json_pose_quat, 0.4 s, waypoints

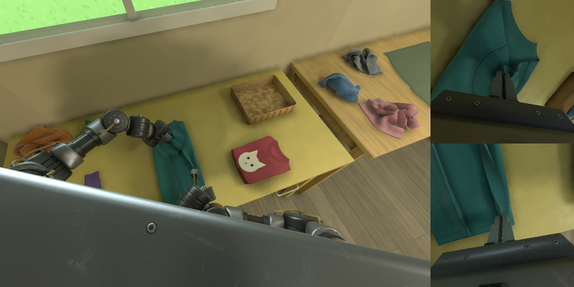R 280 101 827, 29 2 -96, 51 -85 14, 4. L 513 320 830, 40 -19 -90, 74 -51 44, 4. Base. Head 12 60. Camera 115 14 1562, 49 10 -87, 20 -98 0
{"right": {"position": [0.280, 0.101, 0.827], "rotation": [0.032, 0.951, 0.271, 0.144], "gripper": 0.004}, "left": {"position": [0.513, 0.320, 0.830], "rotation": [0.184, 0.858, 0.460, 0.133], "gripper": 0.004}, "base": [0.000, 0.000, 0.000], "head": [0.202, 1.050]}

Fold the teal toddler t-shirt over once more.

{"right": {"position": [0.279, 0.104, 0.827], "rotation": [0.017, 0.953, 0.270, 0.138], "gripper": 0.040}, "left": {"position": [0.509, 0.321, 0.834], "rotation": [0.127, 0.879, 0.440, 0.134], "gripper": 0.040}, "head": [0.201, 1.050]}
